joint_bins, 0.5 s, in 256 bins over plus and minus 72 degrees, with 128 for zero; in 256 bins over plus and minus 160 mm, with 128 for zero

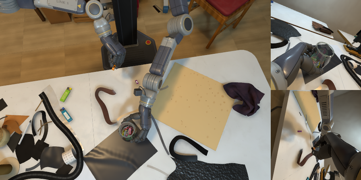R joints 45 100 -103 126 39 -57 36, 461 -111 885, 47 -31 -83, 57 82 1, 0, tips 15 36 124, 16 59 125, 7 44 67, -10 41 60, -22 40 54. L joints -3 59 -55 37 31 -20 84, 750 -93 812, 29 -78 -55, -94 -35 0, 68, tips 15 -4 124, 21 -87 125, 4 -87 125, -12 -84 122, -27 -83 109. Torso joints 475. Camera 854 -71 1586, -35 5 -94, 16 99 -1

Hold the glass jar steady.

151 126 138 98 180 164 45 0 129 132 127 129 124 127 128 128 125 128 129 126 128 129 126 128 128 128 128 130 128 127 142 128 128 128 128 128 128 128 128 128 128 128 128 128 128 128 127
